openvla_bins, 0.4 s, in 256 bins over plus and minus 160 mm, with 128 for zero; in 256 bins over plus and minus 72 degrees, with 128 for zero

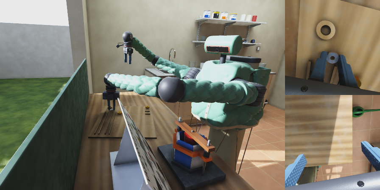R -131 -294 1382, -3 95 32, -38 -31 87, 110. L -219 94 1109, -3 95 32, 100 2 3, 23. Camera 1344, 3 -95 -32

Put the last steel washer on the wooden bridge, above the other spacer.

128 128 128 128 128 128 255 129 112 123 128 128 128 0
